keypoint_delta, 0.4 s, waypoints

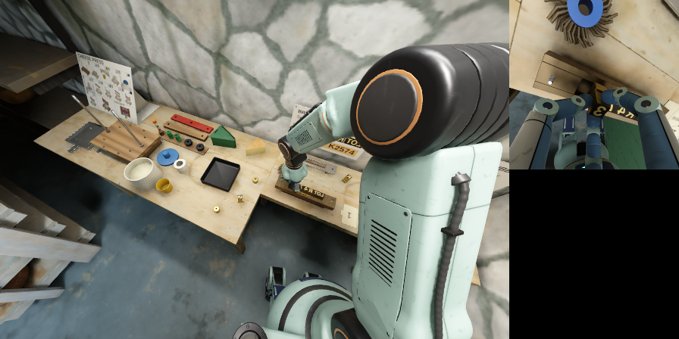R 169 638 337, 20 98 -3, 88 -19 -43, 14, tips 0 -11 144, 18 9 145, -14 7 145. Base. Camera 717, 0 84 54, 100 0 0

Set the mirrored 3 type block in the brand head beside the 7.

R502504502508498483483503495t500507497i480493489m519494490
